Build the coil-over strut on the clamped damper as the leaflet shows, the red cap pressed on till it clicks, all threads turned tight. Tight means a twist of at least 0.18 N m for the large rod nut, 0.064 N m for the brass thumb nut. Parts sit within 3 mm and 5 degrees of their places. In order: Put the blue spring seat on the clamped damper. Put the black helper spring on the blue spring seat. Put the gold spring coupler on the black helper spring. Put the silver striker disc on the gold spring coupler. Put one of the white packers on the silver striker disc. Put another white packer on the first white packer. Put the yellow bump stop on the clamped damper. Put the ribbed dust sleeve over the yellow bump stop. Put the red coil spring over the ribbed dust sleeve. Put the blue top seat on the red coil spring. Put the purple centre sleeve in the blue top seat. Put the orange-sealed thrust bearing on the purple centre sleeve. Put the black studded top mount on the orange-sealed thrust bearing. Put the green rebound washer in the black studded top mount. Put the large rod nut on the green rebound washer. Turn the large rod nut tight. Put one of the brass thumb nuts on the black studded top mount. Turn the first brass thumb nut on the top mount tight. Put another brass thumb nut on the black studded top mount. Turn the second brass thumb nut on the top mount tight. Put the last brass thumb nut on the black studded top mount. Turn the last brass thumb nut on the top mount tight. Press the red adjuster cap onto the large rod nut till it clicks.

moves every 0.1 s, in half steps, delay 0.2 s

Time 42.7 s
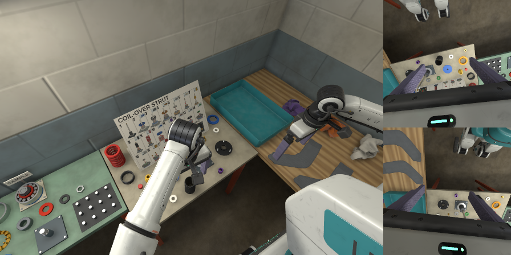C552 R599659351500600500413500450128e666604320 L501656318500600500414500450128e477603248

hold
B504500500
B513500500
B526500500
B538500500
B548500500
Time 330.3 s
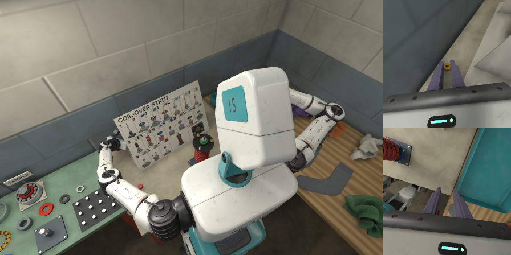C552 R586709424500600500569500572036e653655393 L410765438524562575595500469019e427690329

L489452485500504500500
L475432467500508500500
L465422452500510498500
L462420445500512498500
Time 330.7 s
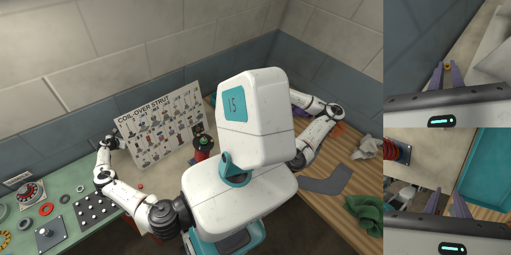C552 R586709424500600500569500572036e653655393 L409760437525562574595501468019e423686326

L463418443500514500500
L467416444500514500500
L473416444500512498500
L477414445500512498500
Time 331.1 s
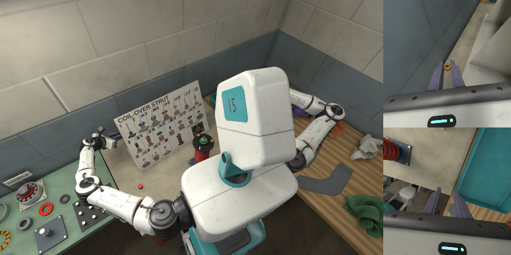C552 R586709424500600500569500572036e653655393 L401742425531562572592501460019e415675315

L483410446500512500500e487452455
L491408446500512500500
L503408447500512500500
L513408448500512500500
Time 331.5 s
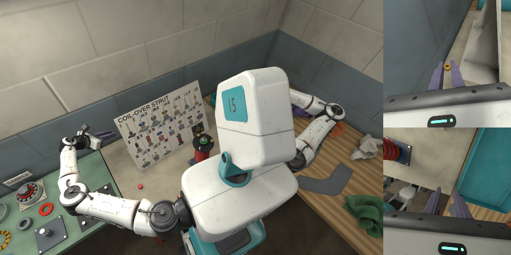C552 R586709424500600500569500572036e653654393 L396723413537562569588501453019e411666304

L526410453499510498500
L538416458499510498500
L539432467500508500500
L535454476500506500500
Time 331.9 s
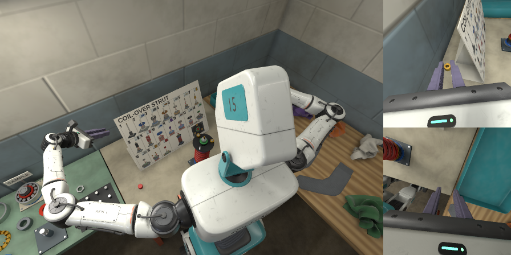C552 R586709424500600500569500572036e653654393 L398703402542562566584500446019e409658293

L529470485500504498500
L523478489500504498500
L536472489500504500500
L558462482500506500500
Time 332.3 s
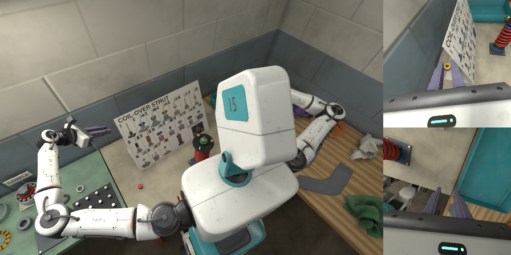C552 R586709424500600500569500572036e653654393 L406692396545562564582500442019e409655286

L578456477500508500500
L590460478500508500500
L600470480500508498500
L605478484500508498500
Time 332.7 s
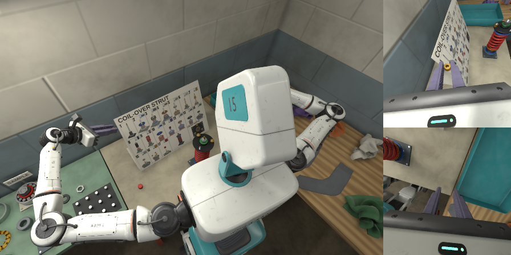C552 R586709424500600500569500572036e653654393 L418684392548562562579501439019e410654280

L605486484500508498500
L607494486500510500500
L607502486500510500500e502492499
L607508486500510498500
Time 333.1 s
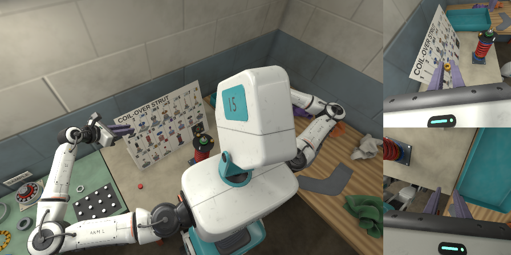C552 R586709424500600500569500572036e653654393 L441679388551562560576501435019e411654275

L607514486500510498500
L605520486498510500500
L605526486498510500500
L603530485500512498500
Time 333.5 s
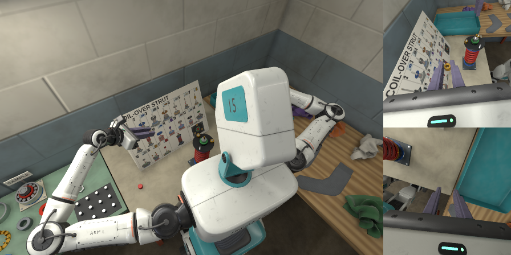C552 R586709424500600500569500572036e653655393 L464681385555562556571501430019e411653275

L601534485500512498500e497486534
L599538484500512500500
L597540484500514500500
L593544483500514498500
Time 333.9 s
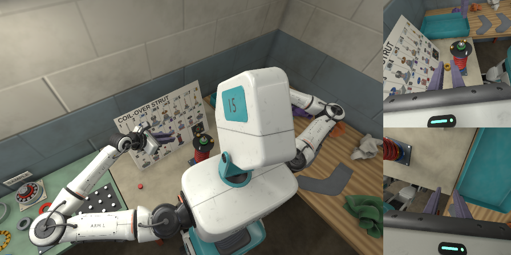C552 R586709424500600500569500572036e653655393 L487687382560562551565500424019e410651282

L579540483500510498500
L557528488500508500500
L533516494
L511506497500502500500
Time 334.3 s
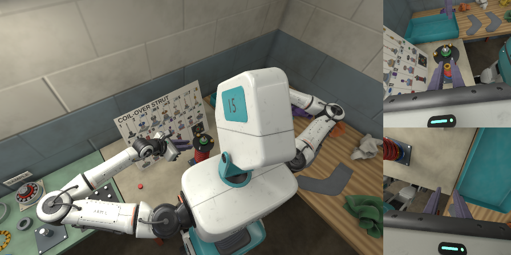C552 R586709424500600500569500572036e653655393 L507696378564561546558500418019e410649295

L500500498
hold
hold
L517500513
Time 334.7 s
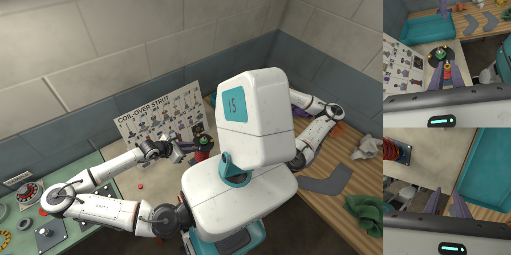C552 R586709424500600500569500572036e653655393 L511698377565562544556500417019e411649299

L533502525
L537508526
L530514520e515486547
L517522513
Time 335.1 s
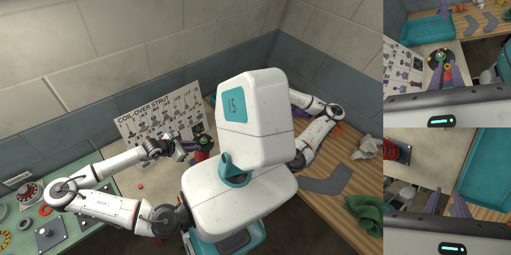C552 R586709424500600500569500572036e653655393 L514699380565562544556500417019e412647305

L505528503
L500530500
L498526500
L500514500
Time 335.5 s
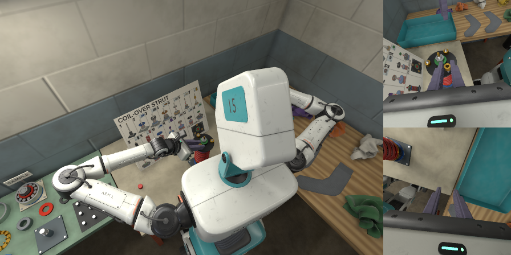C552 R586709424500600500569500572036e653655393 L519703383565562544556500417019e414647312

hold
hold
L500500500
L500500500500500500510
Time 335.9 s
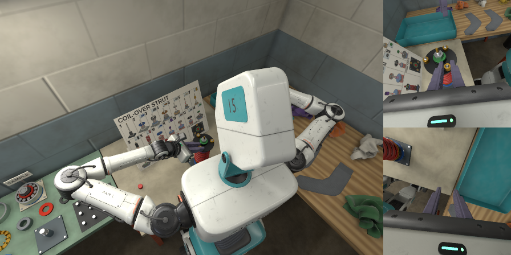C552 R586709424500600500569500572036e653655393 L519707383565562544556500417019e414649313

L500500500500500500506
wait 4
L500498500
L502488500500498502500
L503480503497494503500
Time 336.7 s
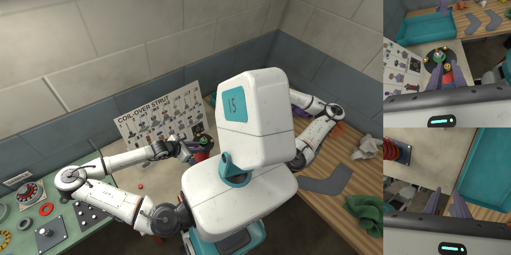C552 R586709424500600500569500572036e653655393 L519707383565562544556500417025e414649313

L503486503492480508500
L500498502488464515500
L497502503483450518500
L497500505479442519500e564444589
